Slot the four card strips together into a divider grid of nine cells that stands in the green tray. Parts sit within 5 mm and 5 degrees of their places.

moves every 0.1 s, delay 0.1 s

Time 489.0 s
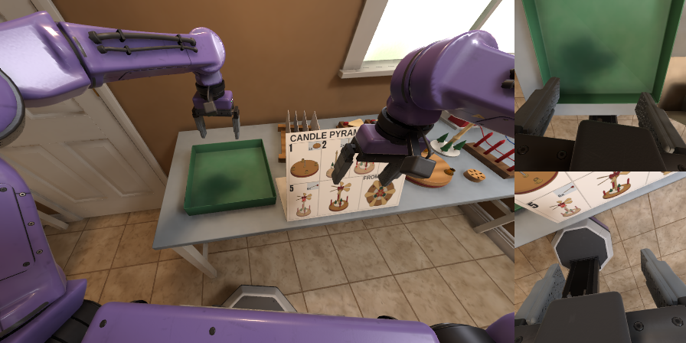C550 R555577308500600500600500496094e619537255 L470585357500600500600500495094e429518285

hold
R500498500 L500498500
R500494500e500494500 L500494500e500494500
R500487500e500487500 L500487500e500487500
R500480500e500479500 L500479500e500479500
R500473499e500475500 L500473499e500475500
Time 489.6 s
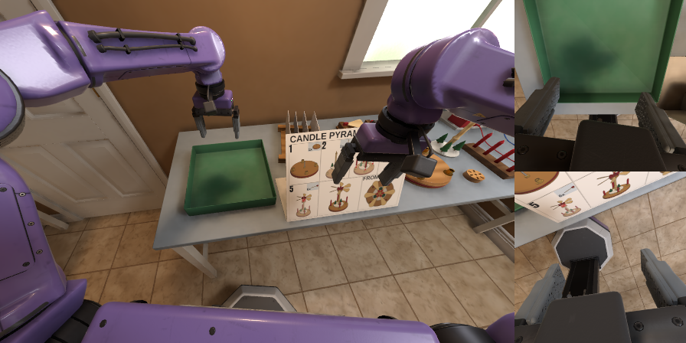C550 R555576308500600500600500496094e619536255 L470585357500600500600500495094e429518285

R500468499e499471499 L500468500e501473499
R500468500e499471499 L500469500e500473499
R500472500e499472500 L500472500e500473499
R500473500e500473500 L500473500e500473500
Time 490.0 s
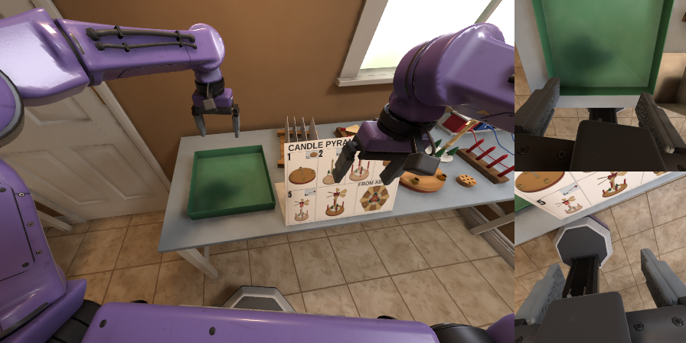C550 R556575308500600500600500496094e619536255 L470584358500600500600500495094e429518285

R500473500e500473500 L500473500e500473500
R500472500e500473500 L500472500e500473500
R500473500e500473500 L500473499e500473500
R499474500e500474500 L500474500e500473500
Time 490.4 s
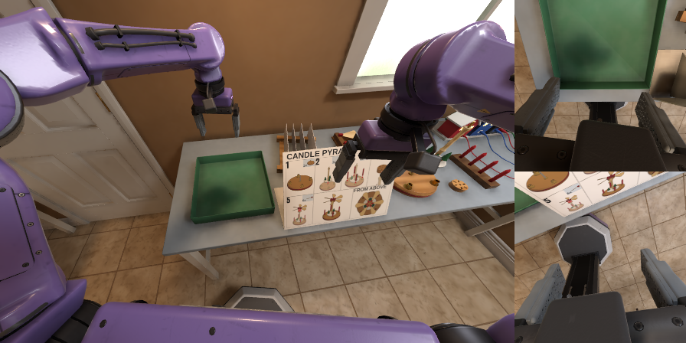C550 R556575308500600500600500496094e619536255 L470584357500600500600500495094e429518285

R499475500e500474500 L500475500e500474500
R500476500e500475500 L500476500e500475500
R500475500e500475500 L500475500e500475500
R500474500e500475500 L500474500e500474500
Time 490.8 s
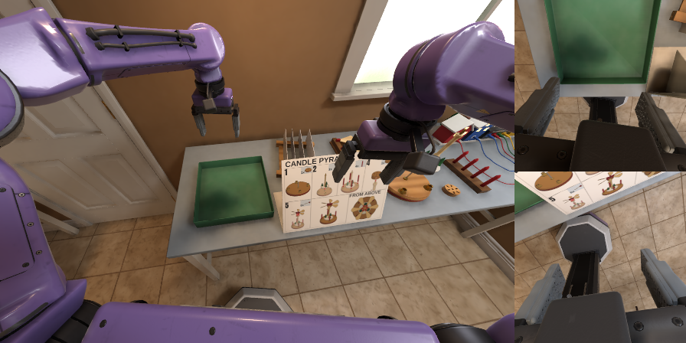C550 R555575308500600500600500496094e619536255 L470584358500600500600500495094e429518285

R500474500e500474500 L500473500e500474500
R500475500e500475500 L500475500e500474500
R500479500e501477500 L500479500e499475501
R500485499e502482501 L500486500e499480501
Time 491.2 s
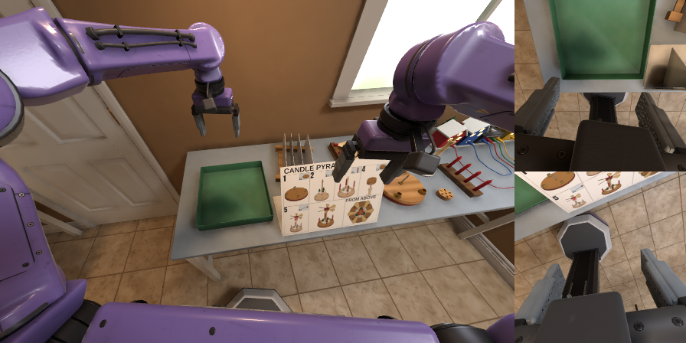C550 R555575308500600500600500496094e619535255 L470584358500600500600500495094e429517285

hold
R500498500
hold
hold
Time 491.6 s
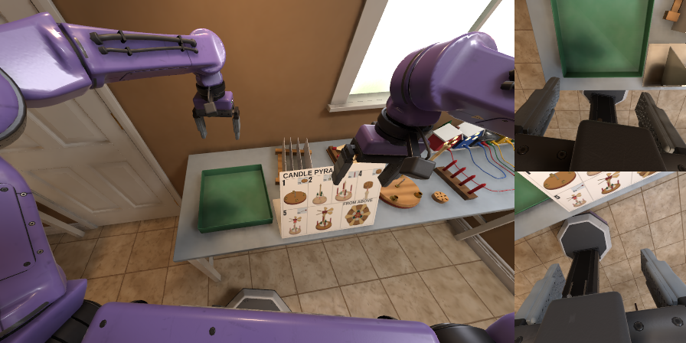C550 R555577308500600500600500496094e619537255 L470586358500600500600500495094e429518285

hold
hold
B501500501
B510500506
B524500515
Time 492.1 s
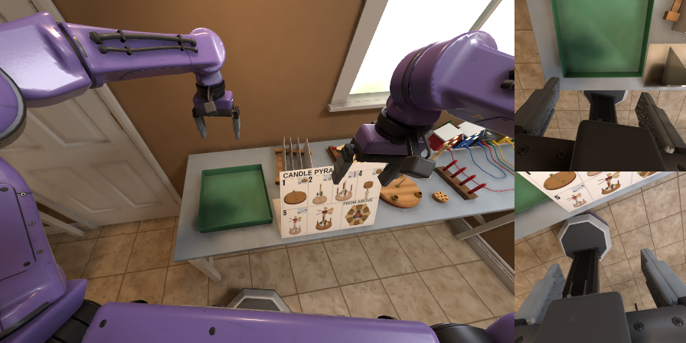C550 R555577308500600500600500496094e619537255 L470586358500600500600500495094e429518286

L499501503 B540501525
B552502532
L497504508 B560502536
R498501505 B561502536
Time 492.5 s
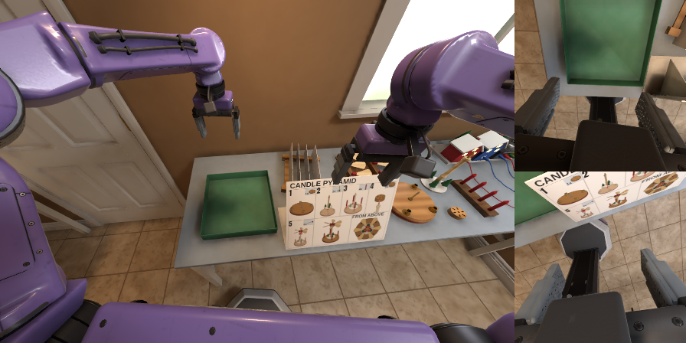C550 R555577308500600501600500496094e619537261 L470585358500600500600500495094e428518288

B557502534
B546501529
B532501519
L501497495 B516500509
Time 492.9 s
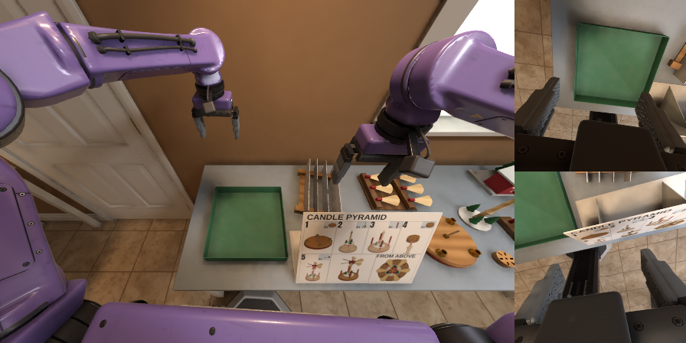C550 R555577307500600500600500496094e619536254 L470586357500600500600500495094e429518284

R501498494
hold
hold
hold
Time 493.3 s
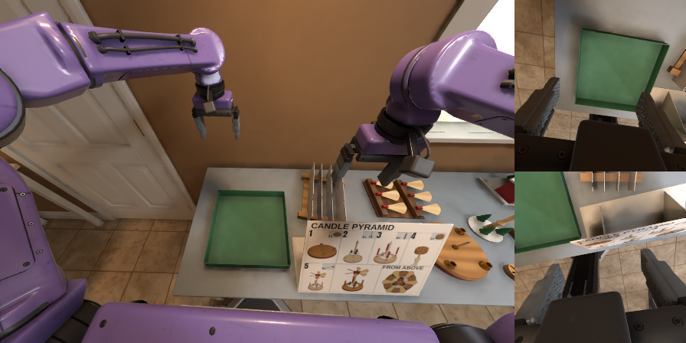C550 R555577308500600500600500496094e619537255 L470585357500600500600500495094e429518285

hold
R500514511500501500460 L502505503500500494460
R501527517500502500460 L505507501500500488460
R501542524500503500460 L509509500499500482460
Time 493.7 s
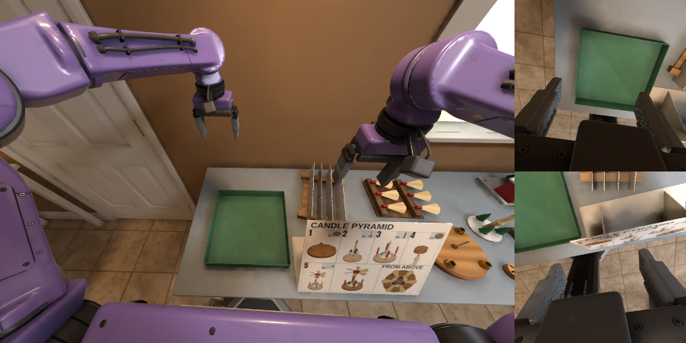C550 R556579309500600500600500495059e619538256 L470586357503600500600497495059e426519285

R500549529500504500472 L510511501499500479476
R501554532500504500500e498518524 L510513503499500478500
R501555534500504500500e497519525 L509513503499499477500
R502555533501504500500e496520526 L510513502499499477500
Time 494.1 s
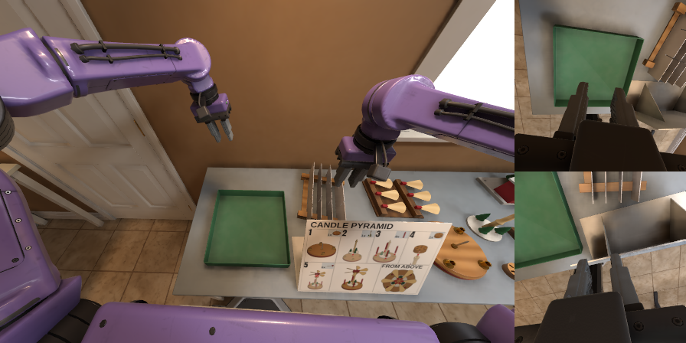C550 R556596319500600499600500491026e618543265 L474590358527596499596473495030e416523287

R502554533501504500500e493518526 L510511501499500477500
R501554532501504500500e492517525 L510511501499500477500
R501554532501504500500e490519526 L510511502499500477500
R501555533501504500500e489520526 L509511503499500477500
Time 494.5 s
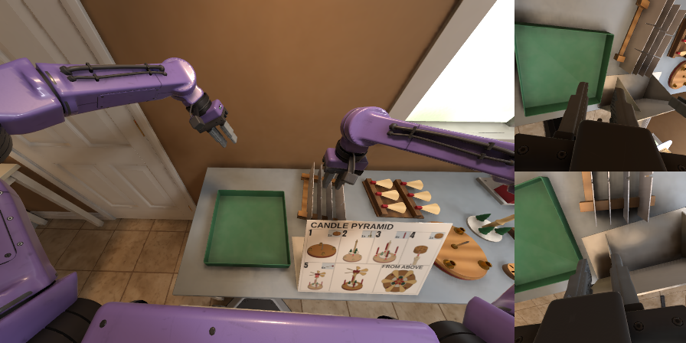C550 R556612329500600499599500486026e616547272 L477594359549587498587451496030e408529289

R501555533501504501500e487522526 L509510503499500477500
R501555533501504501500e485523526 L509510502499500477500
R502553533501504500500e484524525 L509509502499499477500
R502549530501504500500 L508509502499499477500
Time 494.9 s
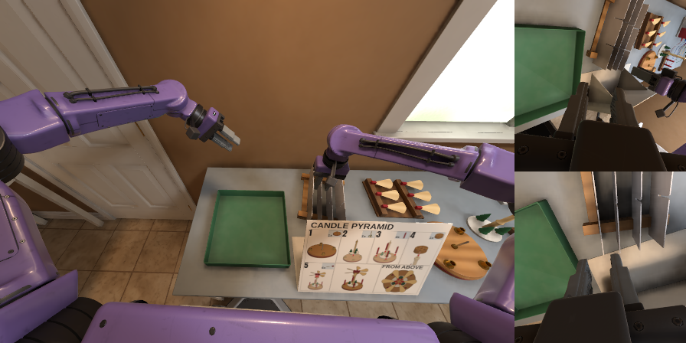C550 R557634342500600499598500481026e610556284 L481598360573568497568426497030e398543291

R501542526501503500500 L508509502499499477500
R501528517 L507509502500500477500
L507509502500500477500
L506508502499500477500
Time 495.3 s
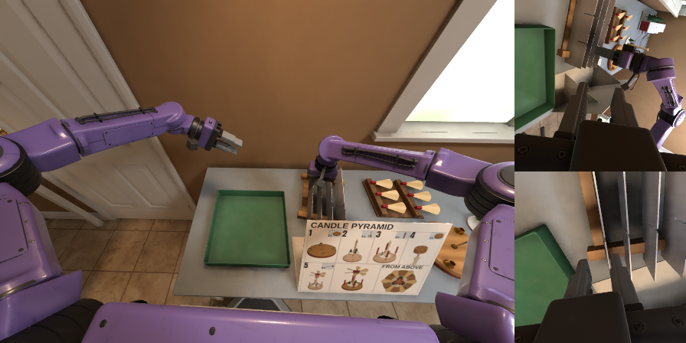C550 R557647349500600499598499478026e605562289 L483601360588548497548412498030e393552292

R500500499501501500500 L507508501499499477500
L506508501499499477500
L506509502499499477500
L505509502499500477500
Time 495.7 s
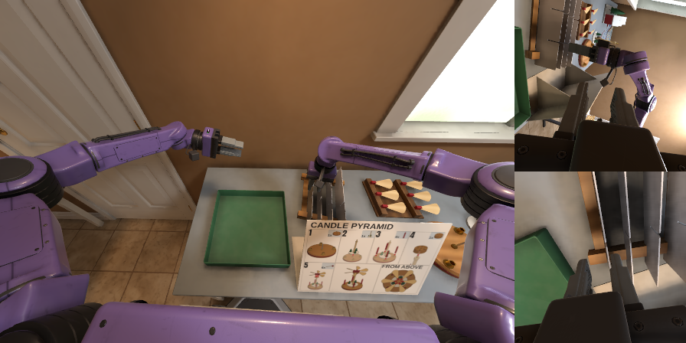C550 R557648350500600500597500477026e605562289 L486604361598519497519402499030e391568295

L505508503499500477500
L504507502500499478500
L504506501500499481500
L502504501500499488500
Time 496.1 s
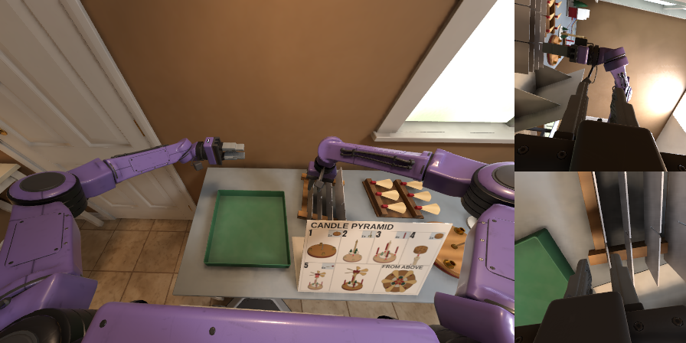C550 R557648350500600500597500477026e605562289 L487607362600493498493400500030e394580296

hold
hold
hold
hold
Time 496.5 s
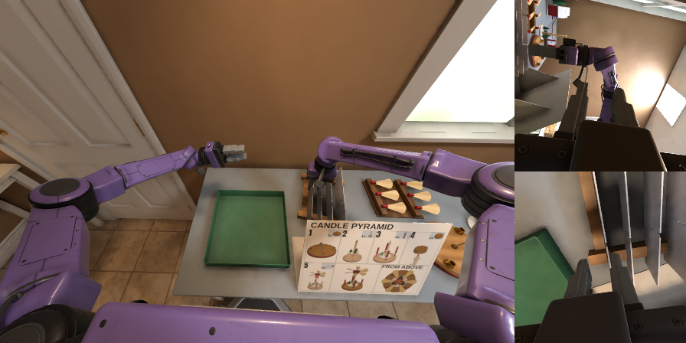C550 R557648350500600500597500477026e605562289 L488608362599485498485401500030e395583297

hold
R501510497
R501522494
R502534491e502516501
R502540491e501520502
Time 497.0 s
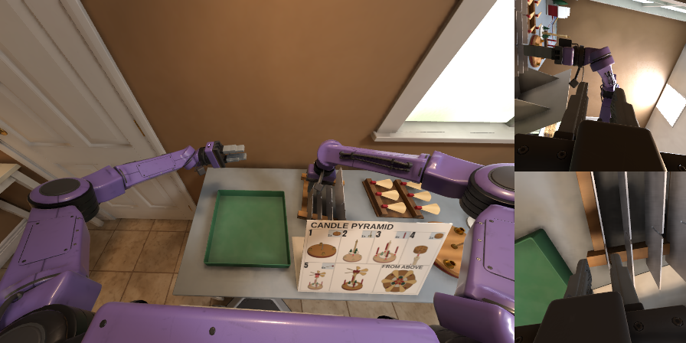C550 R558652349500600500597500477026e606563289 L488608362599485498485401500030e395583297

R502543494e499522503
R501543496e496522505
R500540499
R500534499
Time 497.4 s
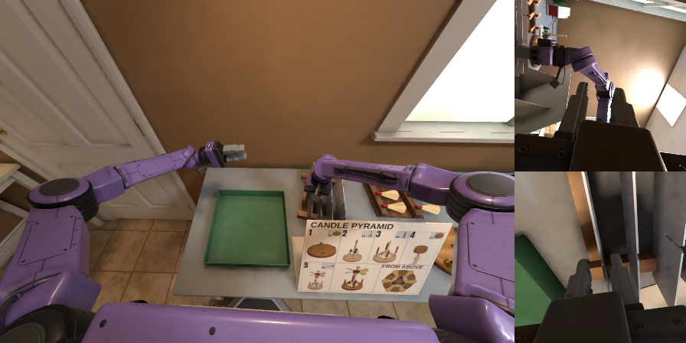C550 R558669347500600499597500477026e604572291 L488608362599485498485401500030e394583296

R500523500
hold
hold
hold
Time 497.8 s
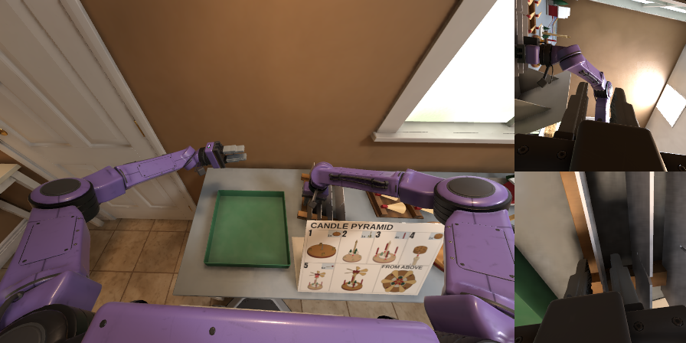C550 R558675347500600500597500477026e603575292 L488608362599485498485401500030e395583296

R500499499500500500474
hold
R500500500
hold
R500499500
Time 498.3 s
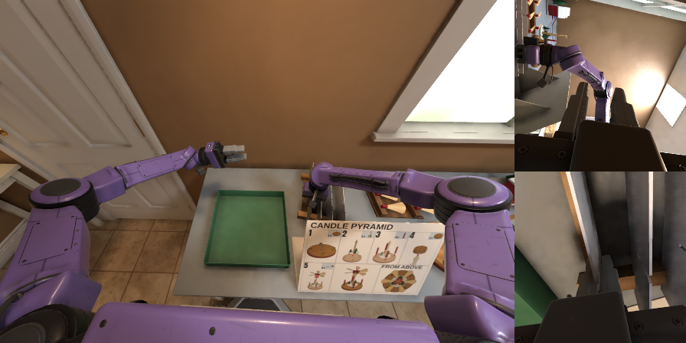C550 R558675347500600500597500477006e603575292 L488608362599485498485401500030e395583297

R500493500
R500485500
R500475500
R500469500 L500500499
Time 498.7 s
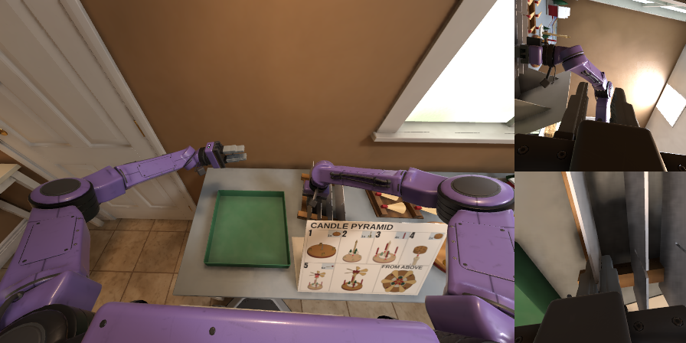C550 R558670347500600500597500477006e604572291 L488608362599485498485401500030e395583296

R500467500e508487493
R500471499e507487493
R500481499e504493496
R500490500
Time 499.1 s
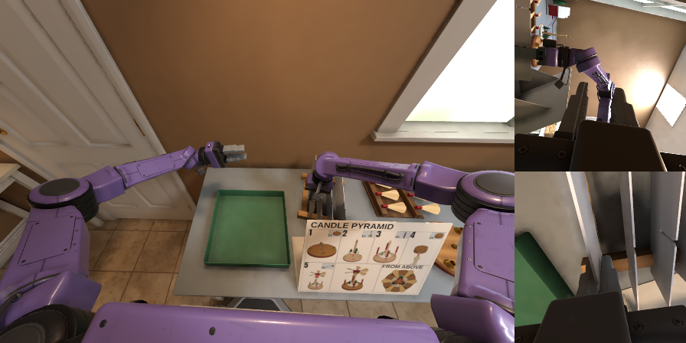C550 R558659347500600500597500477006e606567289 L488607362599485498485401500030e394582296

hold
hold
hold
R495488502501500503500
R489477503501499507500
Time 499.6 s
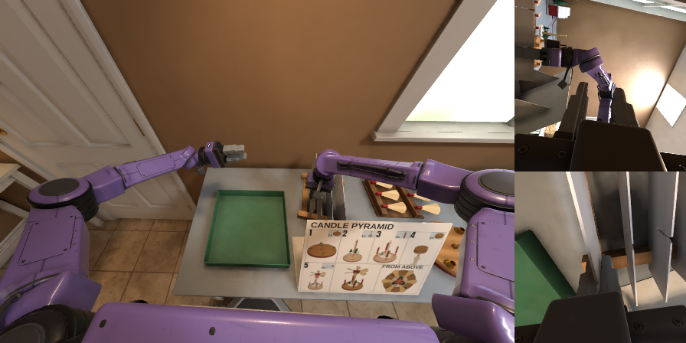C550 R558659347500600500597500477006e606567289 L488608362599485498485401500030e394583296

R480470503502498513500
R474472500502498518500
R470473499503498521500
R469473499503497523500e516509486
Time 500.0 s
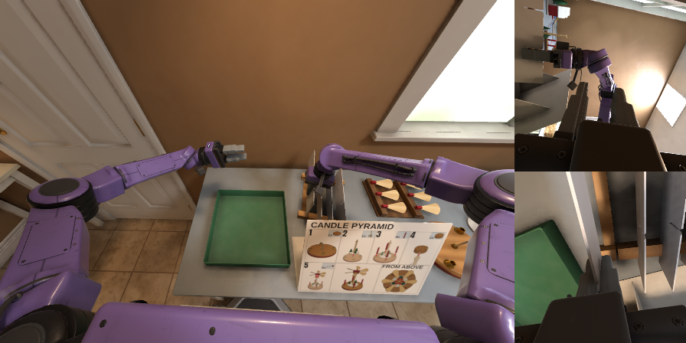C550 R553651348488599501597512479006e609565287 L488608362599485498485401500030e394583296

R468473499503497523500
R469473499503497524500
R468473499503497524500
R469473499503497524500
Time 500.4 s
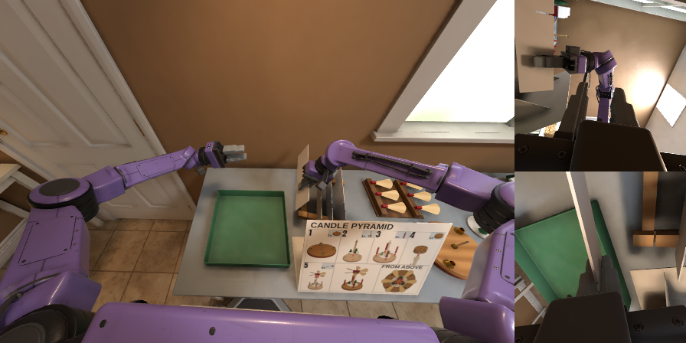C550 R541642347461592504591539483006e613568283 L488608362599485498485401500030e394583296

R468472499503497523500
R469472499503497523500
R469471499503497523500e505516496
R470472499503497524500e503520496
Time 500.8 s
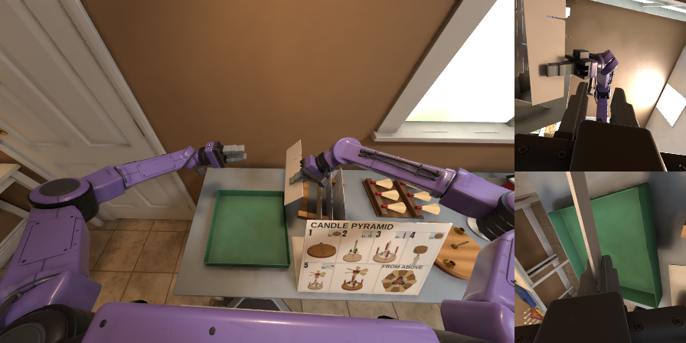C550 R530632347437578505577563488006e616571280 L488608362599485498485401500030e394583296

R470471498503497524500
R471470499503498524500
R471470498503498524500
R471470498503497524500
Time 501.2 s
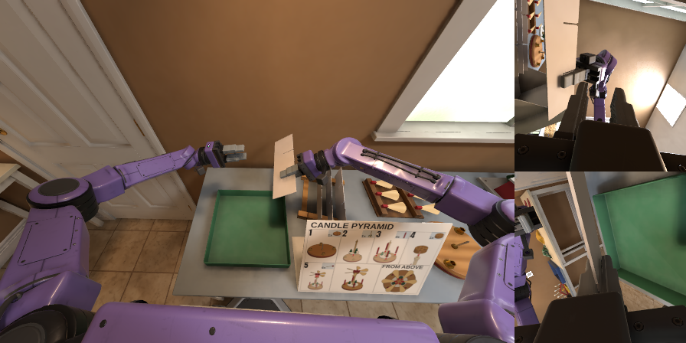C550 R519620346416554505554584493006e616578279 L488608362599485498485401500030e394583296

R471470498503497524500
R472471499502497523500
R474473498502497521500
R478476498502498519500
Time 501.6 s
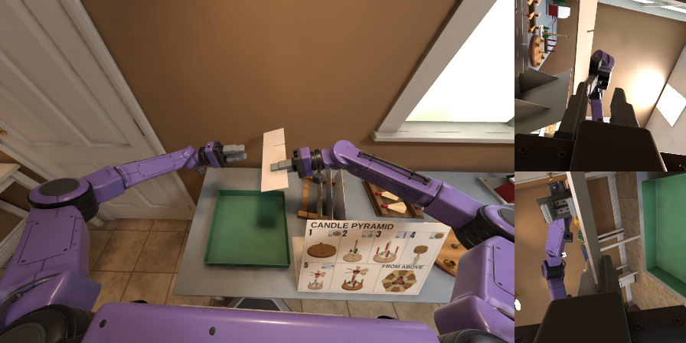C550 R510611346405532504532595497006e615584280 L488608362599485498485401500030e394583296

R486484499502499513500
hold
hold
hold
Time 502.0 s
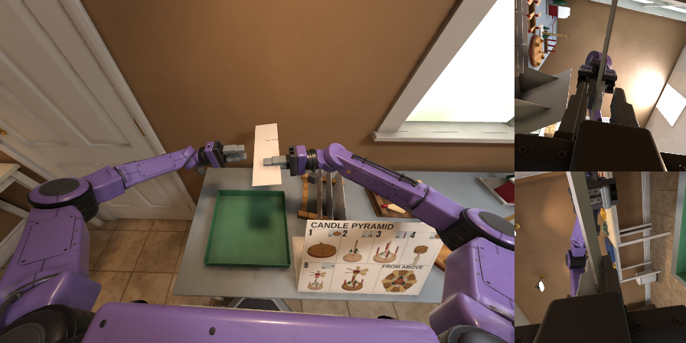C550 R504605346401515502515599500006e613589281 L488608362599485498485401500030e394583296

L513497500
L526495501500501500500
L540492500
L545493500
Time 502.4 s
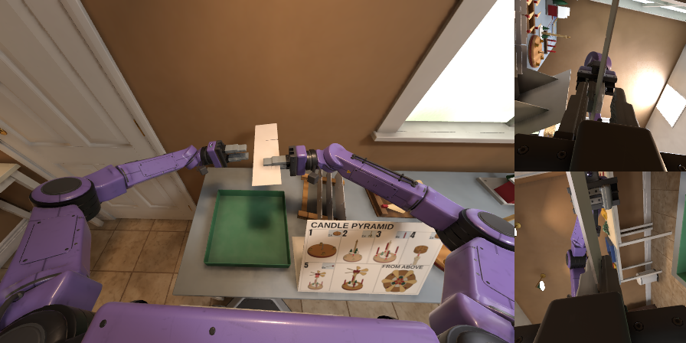C550 R504605346401515502515599500006e613589281 L493607362599485498485401500030e398582299

L545493499
L539494499
L525495499
hold
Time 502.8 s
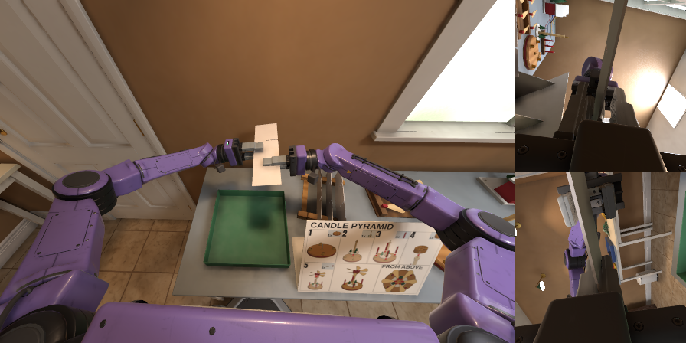C550 R504605346401515502515599500006e612589281 L506605362599485497485401500030e403582302

hold
hold
hold
L500500500499500500470
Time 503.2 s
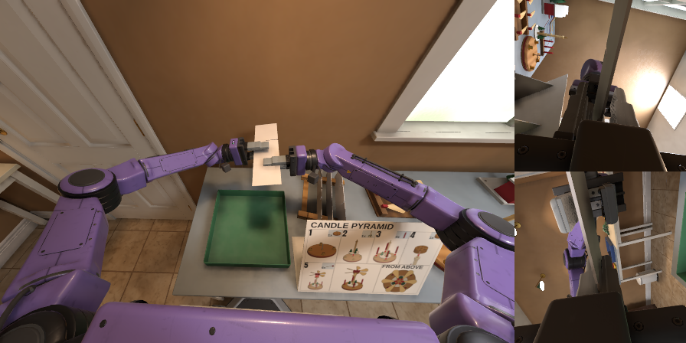C550 R504605346401515502515599500006e613589281 L509604362599485497485401500030e405582303

hold
hold
hold
hold
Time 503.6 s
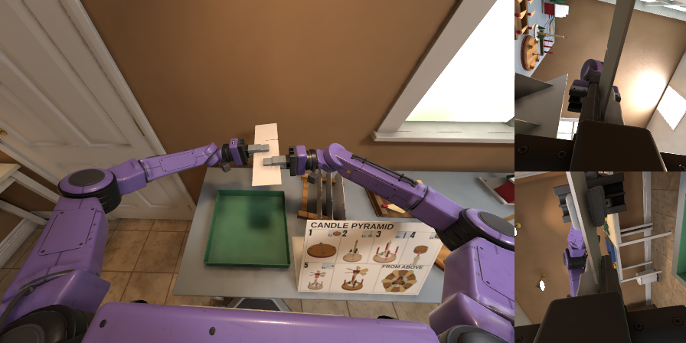C550 R504605346401515502515599500006e613589281 L509604362599485498485401501006e405582303

hold
R500500500500500500520
hold
hold
hold
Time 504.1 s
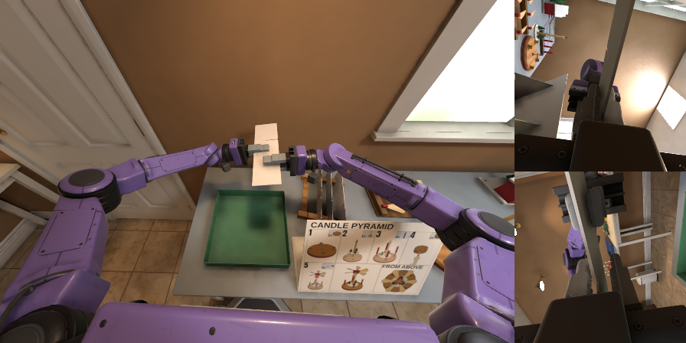C550 R504605346401515502515599500026e613589281 L509604362599485498485401501006e405582303

R508498499 L495501500
R524496499e511498488 L486503500
R539497499500500498500e516496482 L478505498501500503500
R546502498499500494500e518491480 L477507493501500508500
R542510498498501489500e517487481 L482508489501500514500
